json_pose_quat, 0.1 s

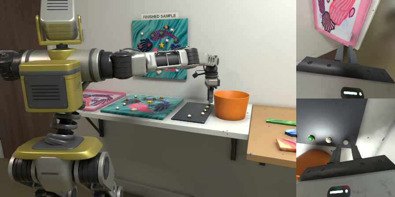R 451 -619 44, 0 0 -100, 100 2 0, 30. L 445 282 131, 54 -20 -82, -77 28 -57, 14. Base. Camera -869 -394 416, 96 8 -27, 8 -100 -2
{"right": {"position": [0.451, -0.619, 0.044], "rotation": [0.001, 0.701, 0.713, 0.002], "gripper": 0.030}, "left": {"position": [0.445, 0.282, 0.131], "rotation": [0.172, -0.548, 0.780, -0.247], "gripper": 0.014}, "base": [0.000, 0.000, 0.000]}

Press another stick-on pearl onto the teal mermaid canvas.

{"right": {"position": [0.451, -0.618, 0.041], "rotation": [0.002, 0.702, 0.712, 0.002]}}
